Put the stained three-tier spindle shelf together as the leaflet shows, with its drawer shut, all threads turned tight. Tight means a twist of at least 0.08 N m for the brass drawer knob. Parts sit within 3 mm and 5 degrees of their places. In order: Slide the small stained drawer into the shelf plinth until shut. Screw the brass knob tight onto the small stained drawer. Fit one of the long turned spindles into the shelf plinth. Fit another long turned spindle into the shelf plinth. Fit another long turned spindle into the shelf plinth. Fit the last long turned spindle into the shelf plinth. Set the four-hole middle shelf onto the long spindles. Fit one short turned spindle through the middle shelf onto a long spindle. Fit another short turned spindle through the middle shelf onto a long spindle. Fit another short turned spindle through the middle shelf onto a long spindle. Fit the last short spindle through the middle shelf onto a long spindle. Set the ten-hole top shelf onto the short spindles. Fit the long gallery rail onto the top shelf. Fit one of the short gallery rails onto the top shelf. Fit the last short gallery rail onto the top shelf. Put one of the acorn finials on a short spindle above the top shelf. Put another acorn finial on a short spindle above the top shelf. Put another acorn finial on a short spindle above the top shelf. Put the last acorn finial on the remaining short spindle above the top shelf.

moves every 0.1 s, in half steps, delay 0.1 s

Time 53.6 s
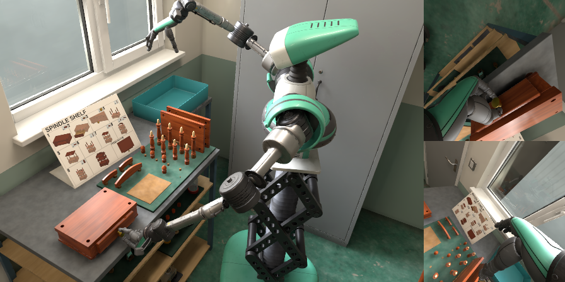C535 R454639612501600500401501514096t515488623i521606624m504606625r487607622l472604602e537633652 L425768476413507550494400503009t516469624i516436626m507455563r490457556l478458550e528683445

L495498503
hold
Lt500491497i502513496
hold
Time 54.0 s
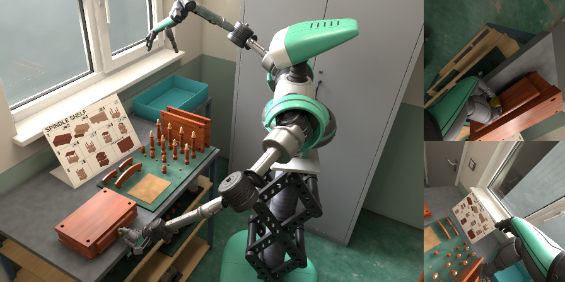C535 R453639612501600500401501514096t515488623i521606624m504606625r487607622l472604602e537633652 L424767477413507550494400503007t516467624i516437625m507455563r490457556l478458550e527683446

L500500500
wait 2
L500498500
hold
Lt501494498i501505498m500500501r500500501l500500501
Lt500504500i500496500m500500502r500501502
Lt500505500i500495500m500500503r500501502l500501502
Li499497500r500501502l501501502
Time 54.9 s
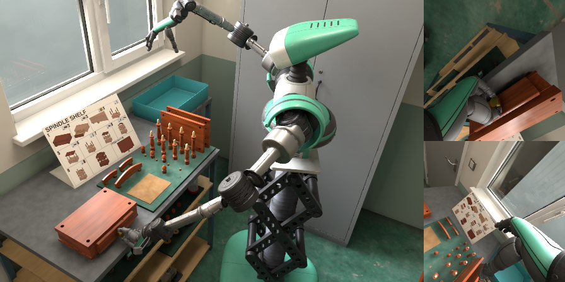C535 R453639612501600500401501514096t515488623i521606624m504606625r487607622l472604602e537633652 L424767477413507549494400503008t516468623i516436625m507455564r490457557l478458551e527683446

Lt501502500m500500502r500500502
Lm500500502r500500502l501500501
Lt501499500i499501500l500500501
Lt501494499i501506499m500500502r500500501l500500501
Lt501488498i502512498r500500501
